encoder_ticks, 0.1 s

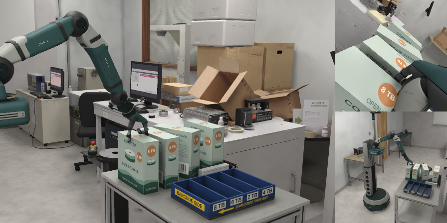R joints -3 56 97 -10 7, 668 49 232, 0 7 -100, 100 -4 0, 52, tips 15 2 124, 15 93 125, 6 44 75. Torso joints 856. Base. Camera -285 -1406 696, 60 78 -19, 79 -61 1
2016,2684,3157,1929,2123,52,15,2,124,15,93,125,6,44,75,856,0,0,2048

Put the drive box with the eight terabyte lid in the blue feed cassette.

2016,2684,3157,1929,2123,35,17,34,122,17,58,122,6,44,72,856,0,0,2048
